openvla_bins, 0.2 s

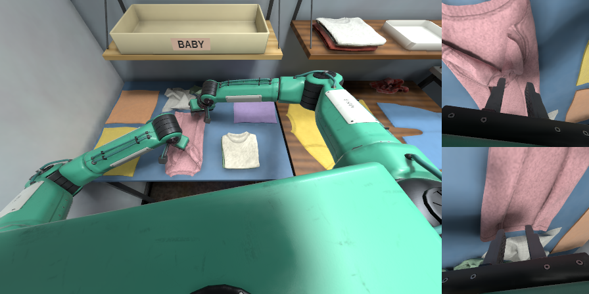R -127 -175 767, -41 19 89, -87 21 -45, 32. L -196 -10 651, -16 22 96, -91 -41 -6, 32. Base. Camera 645, 0 -50 -87

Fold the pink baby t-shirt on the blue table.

142 140 108 131 126 102 74 116 132 120 119 147 148 75 128 128 128
